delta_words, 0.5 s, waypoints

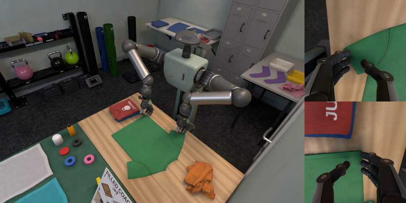R -17 982 964, 1 100 1, 75 -1 66, 26, tips 0 -23 145, 23 21 146, 0 21 146, -23 21 146. L 237 980 793, 0 100 1, -74 1 -67, 25, tips 0 23 145, 23 -20 147, 0 -20 147, -23 -20 147. Base. Camera 1824, 2 66 75, 100 -3 0

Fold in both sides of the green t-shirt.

R right 2 down 23 near 7 tipaway 0 open 1t500499500i500500500m500500500r500500500 L right 1 down 23 tipaway 0 open 1t500500501i500500500m500500500r500500500 B500500500
